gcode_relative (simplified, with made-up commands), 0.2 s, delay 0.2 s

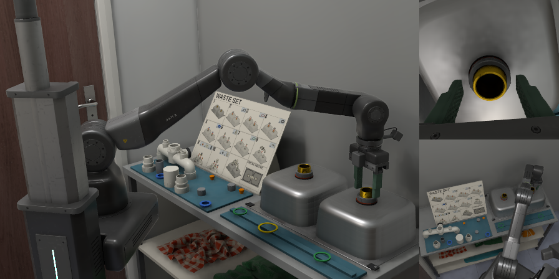R 234 -722 146, 0 0 -100, -79 -61 0, 64. Base. Camera -1185 -648 781, 91 24 -33, 24 -97 -5

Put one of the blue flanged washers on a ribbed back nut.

G91 G1 X9.1 Y46.6 Z8.3 A0.0 B0.0 C3.2 S51.6
